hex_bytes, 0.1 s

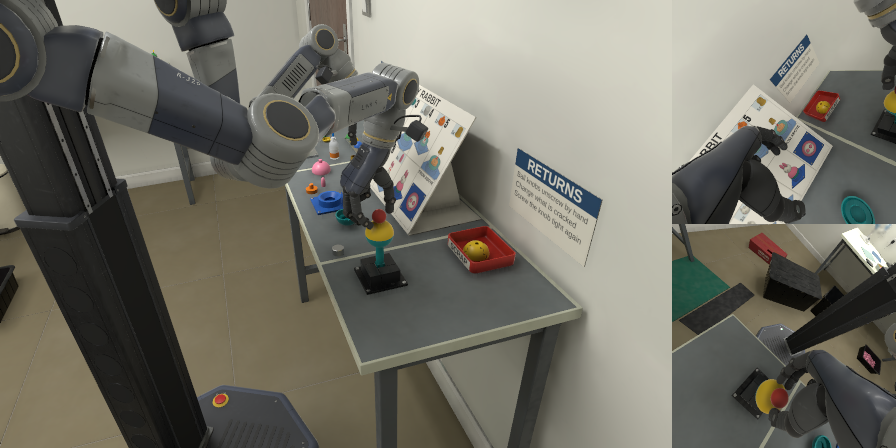R 49 458 767, 28 95 12, -87 31 -38, 34, tips 15 22 125, 24 71 126, 6 71 125, -10 40 66, -22 39 59. L 59 404 1009, 0 100 0, -99 0 16, 74, tips 15 -2 124, 24 -91 125, 7 -91 125, -10 -40 66, -21 -39 59. Base. Camera 613, -3 53 85, 100 7 0

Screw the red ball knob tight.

7F87FE7FC7FC808817C108018278008007D98008007E08008008008008008008008008008008008008003A6800800800800800800800800800800800800800800800800800800
